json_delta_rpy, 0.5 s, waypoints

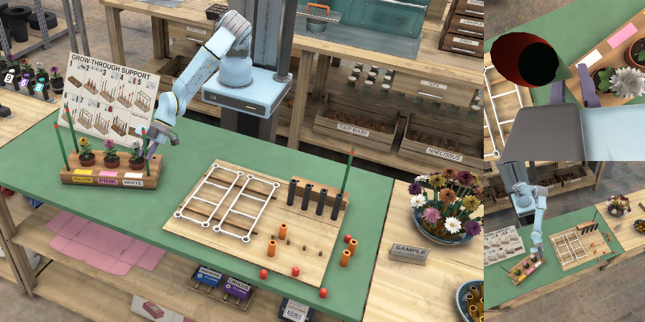R 738 -20 139, 73 -10 -68, -13 -99 0, 19. Base. Camera 1697 683 1064, -73 -28 -63, -40 92 5

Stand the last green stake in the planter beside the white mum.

{"arm": {"position": {"x": -19.7, "y": 7.8, "z": 20.0}}, "base": {"forward": 0.0, "left": -0.1, "turn_left": 0.0}}
